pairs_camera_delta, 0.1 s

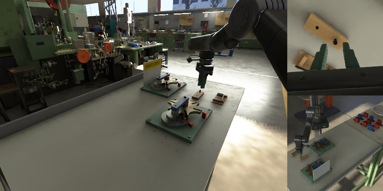R 329 -60 838, 1 90 43, -6 -43 90, 30. Base. Camera 376, -1 -90 -43

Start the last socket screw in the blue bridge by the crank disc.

position x=+0 y=+2 z=+1 rotation rx=+0.0 ry=-0.5 rz=-0.2 grip=-8 | base forward=+0 left=+0 turn_left=+0.0
